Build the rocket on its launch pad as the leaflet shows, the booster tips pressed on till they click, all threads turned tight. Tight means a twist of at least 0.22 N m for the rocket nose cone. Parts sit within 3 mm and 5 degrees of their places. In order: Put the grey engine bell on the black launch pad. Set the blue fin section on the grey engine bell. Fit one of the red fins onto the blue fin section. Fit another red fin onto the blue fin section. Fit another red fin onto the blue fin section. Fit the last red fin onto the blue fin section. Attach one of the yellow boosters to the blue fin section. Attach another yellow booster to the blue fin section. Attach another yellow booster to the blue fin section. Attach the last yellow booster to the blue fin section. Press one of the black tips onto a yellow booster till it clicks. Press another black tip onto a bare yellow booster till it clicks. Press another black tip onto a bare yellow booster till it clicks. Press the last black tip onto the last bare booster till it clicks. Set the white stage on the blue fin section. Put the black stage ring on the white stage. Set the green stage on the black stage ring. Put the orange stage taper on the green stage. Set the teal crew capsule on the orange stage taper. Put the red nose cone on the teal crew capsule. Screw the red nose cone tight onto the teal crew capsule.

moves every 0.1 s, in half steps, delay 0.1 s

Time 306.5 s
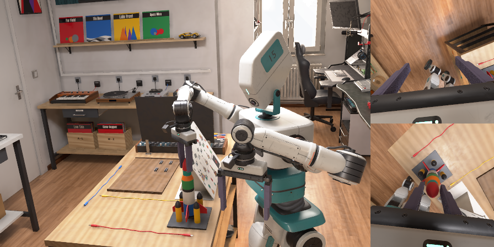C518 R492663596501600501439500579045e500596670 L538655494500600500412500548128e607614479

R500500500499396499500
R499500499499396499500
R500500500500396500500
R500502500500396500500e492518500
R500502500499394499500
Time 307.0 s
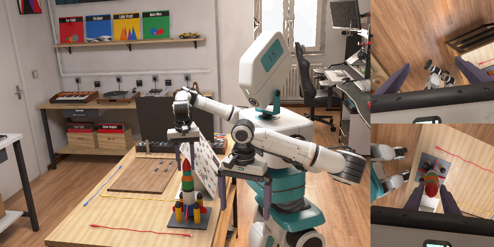C518 R492663596501600501400501492045e496603670 L538655494500600500412500548128e607613479

R500500500499394499500
R500500500500396500500
R500500500500396500500
R501500499500396500500e495516497
R500500500500396500500
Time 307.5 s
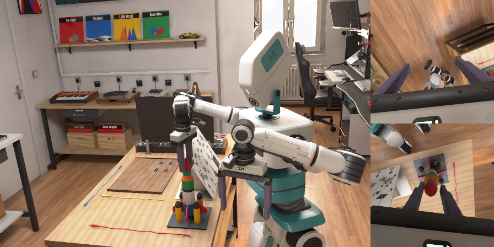C518 R492663596501600501453501412045e494609670 L538655494500600500412500548128e607613479

R500500500500402500500
R500500500499438499500
hold
R500500500500498500500
R500500500501500501483
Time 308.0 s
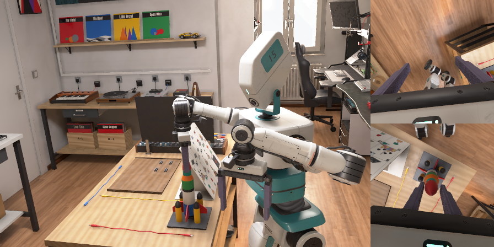C518 R492663596501600500508500400045e493612670 L538655494500600500412500548128e607614479

hold
hold
hold
hold
R500500494499500499500
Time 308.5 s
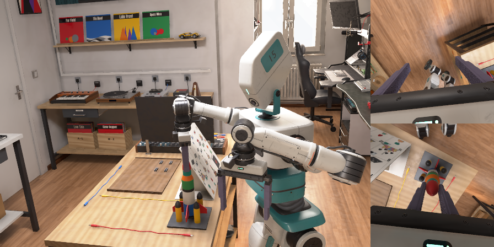C518 R492663597500600501508501400035e493612669 L538655494500600500412500548128e607614479

hold
hold
R500500494500544500500
R500500494500590500500e507480502
R500500494499606501500
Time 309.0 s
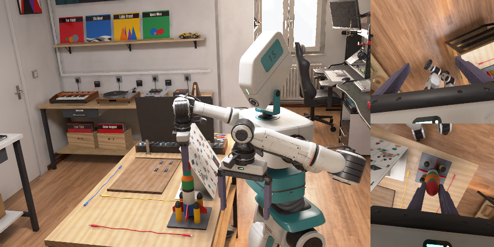C518 R492663597501600501486501401035e493612669 L538655494500600500412500548128e607614479

R500500494499606501500
R500500494500606500500
R500500492500608500500e510476499
R499500493500608503500
R499502493500608503500
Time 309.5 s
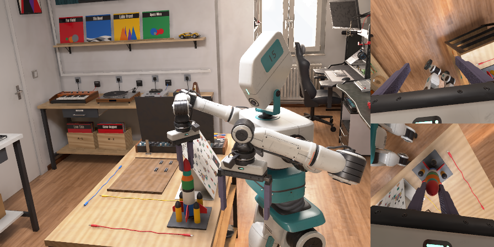C518 R492663597501600501409501459035e495606670 L538655494500600500412500548128e607614479

R499502493499608501500
R499502493499606501500e513474499
R497502494499606501500
R496502493500608503500
R496502493501608501500
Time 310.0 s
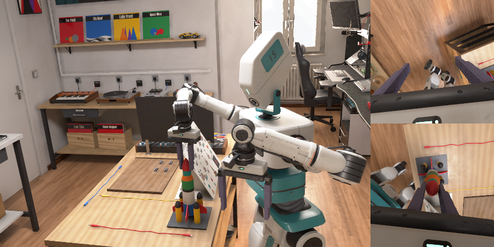C518 R492663597501600501416500554035e498600671 L538655494500600500412500548128e607614479

R495502494501608501500
R495502494500608503500e519470497
R493502495500608503500e521468497
R493502495501606501500e520470493
R493502495503606503500
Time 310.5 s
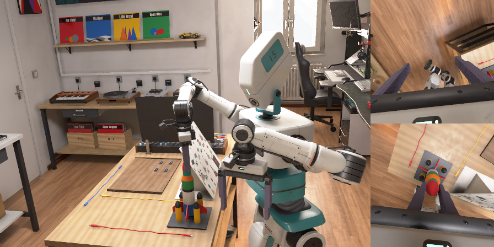C518 R493663597502600500500500600035e502593671 L538655494500600500412500548128e607614479

R493502495503608503500
R495502497503608503500
R493502498503608503500
R495500497503608500500
R495500497503606500500
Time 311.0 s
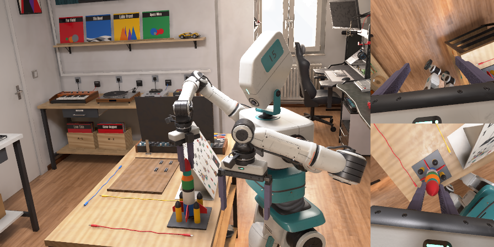C518 R492663597501600500584499554035e508586669 L538655494500600500412500548128e607614479

R495500497503600500510
R496500498501564501500
hold
R497500497500504500500
hold
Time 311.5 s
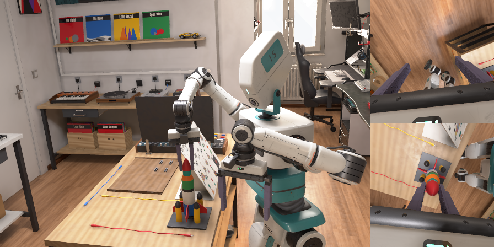C518 R492663596500600500600500499045e513581667 L538655494500600500412500548128e607614479

hold
hold
hold
R500500500500458500500e494506503
R500500500500414500500
R499500501500398500500
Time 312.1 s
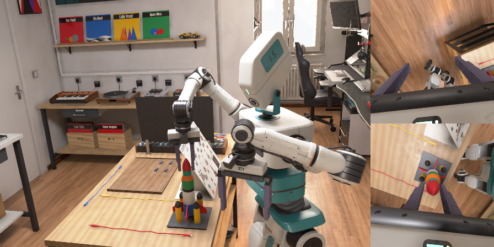C518 R492663596501600500599499512045e512581667 L538655494500600500412500548128e607614479

R499500501500398500500
R500500500499398499500
R500500500499398499500
R500500500500398500500
R500502500500398500500
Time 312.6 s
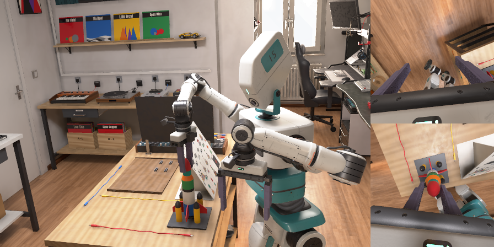C518 R492663596501600500547499588045e505589670 L538655494500600500412500548128e607614479

R500502500500398500500e486522502
R500500500499398499500
R500500500499398499500
R499500499500398500500
R500500500500398500500
